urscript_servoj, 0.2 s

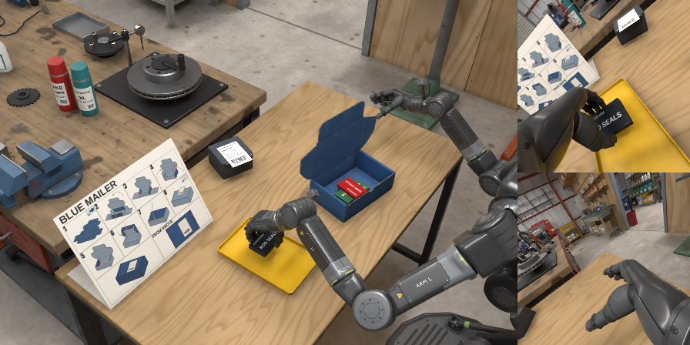R joints 28 13 4 100 18 -57 68, 639 -263 961, 64 61 -47, 69 -73 0, 96, tips 15 -9 124, 21 101 126, 4 103 126, -12 104 121, -28 103 103. L joints 38 47 -21 90 41 -72 20, 567 394 874, 2 0 -100, -100 -9 -2, 52, tips 15 -12 125, 21 -79 126, 4 -80 125, -13 -80 122, -28 -75 109. Torso joints 282. Base. Camera -117 1184 2093, 50 -54 -68, -74 -67 0
servoj([0.4862, 0.2284, 0.0647, 1.7374, 0.3078, -0.9943, 1.1826]) # right
rq_move(0) # right
set_thumb([0.015, -0.009, 0.124]) # right
set_index([0.021, 0.101, 0.126]) # right
set_middle([0.004, 0.103, 0.126]) # right
set_ring([-0.012, 0.104, 0.121]) # right
set_little([-0.028, 0.103, 0.103]) # right
servoj([0.6585, 0.8178, -0.3683, 1.5659, 0.7117, -1.2592, 0.3457]) # left
rq_move(116) # left
set_thumb([0.015, -0.012, 0.125]) # left
set_index([0.021, -0.079, 0.126]) # left
set_middle([0.004, -0.080, 0.125]) # left
set_ring([-0.013, -0.080, 0.122]) # left
set_little([-0.028, -0.075, 0.109]) # left
set_torso([0.282])
set_base([0.000, 0.000, 0.0000])

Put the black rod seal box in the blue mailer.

servoj([0.4865, 0.2286, 0.0646, 1.7363, 0.3080, -0.9940, 1.1824]) # right
rq_move(1) # right
set_thumb([0.015, -0.010, 0.124]) # right
set_index([0.021, 0.103, 0.125]) # right
set_middle([0.004, 0.103, 0.125]) # right
servoj([0.6533, 0.8115, -0.3729, 1.6770, 0.7118, -1.3010, 0.3763]) # left
rq_move(155) # left
set_thumb([0.016, -0.033, 0.122]) # left
set_index([0.021, -0.068, 0.124]) # left
set_middle([0.004, -0.073, 0.124]) # left
set_ring([-0.013, -0.077, 0.121]) # left
set_little([-0.028, -0.074, 0.109]) # left
